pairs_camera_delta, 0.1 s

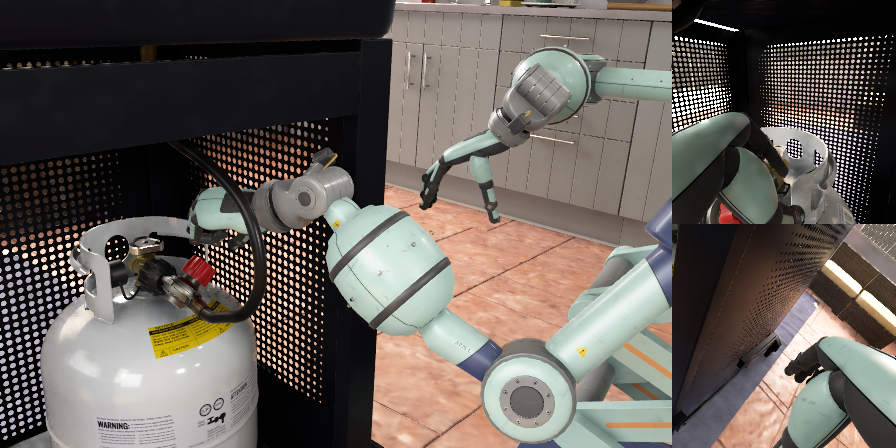R 197 -24 1050, -3 95 33, -83 -20 52, 96, tips 15 -12 123, 21 106 124, 4 106 125, -13 107 122. L -168 18 922, -29 51 81, 94 30 14, 21, tips 15 -22 124, 16 -71 126, 6 -44 75, -10 -40 66. Camera 922, 3 -95 -32

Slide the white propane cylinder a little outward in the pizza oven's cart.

R: position x=+0 y=+0 z=+0 | L: position x=-6 y=+4 z=+11 thumb thumb_x=+0 thumb_y=+0 thumb_z=+0 index index_x=+0 index_y=+1 index_z=+0 middle middle_x=+0 middle_y=+1 middle_z=+0 ring ring_x=+0 ring_y=+0 ring_z=+0
